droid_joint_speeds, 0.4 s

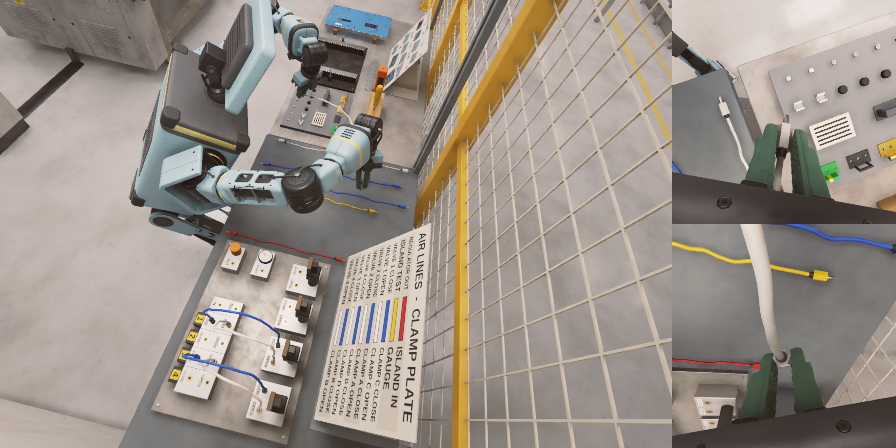R joints 145 30 -105 81 98 -105 -44, 577 -246 185, 1 -34 -94, 100 2 0, 15. L joints 150 39 -100 110 119 -108 16, 415 217 201, -19 25 -95, 81 59 -1, 15. Torso joints 359. Base. Camera 281 -904 1062, 18 49 -85, 98 -16 11

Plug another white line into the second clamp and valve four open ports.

[0.27, 0.75, 0.20, 0.99, 0.56, 0.19, 1.54, 1.00, -0.11, -0.02, 0.25, -0.48, -0.25, 0.24, -0.92, 1.00, 0.001, 0.000, 0.000, 0.000]
